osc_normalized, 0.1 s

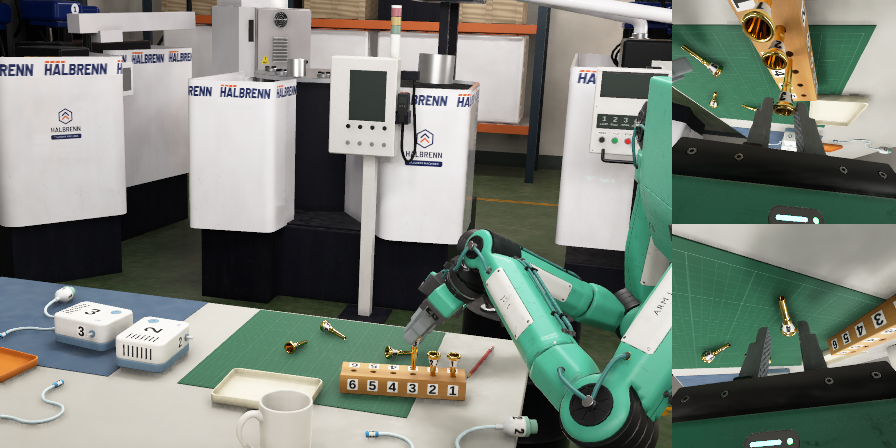R 541 -156 46, 56 27 -78, -43 90 1, 30. L 537 26 114, 56 -25 -78, 39 92 -2, 23. Base. Camera 528 1440 647, 11 -97 -24, -99 -12 3

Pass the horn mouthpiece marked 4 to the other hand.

[0.003, 0.005, -0.012, 0.000, 0.000, 0.000, 0.46, 0.001, -0.005, -0.015, 0.002, -0.007, 0.007, 0.99, 0.000, 0.000, 0.000]
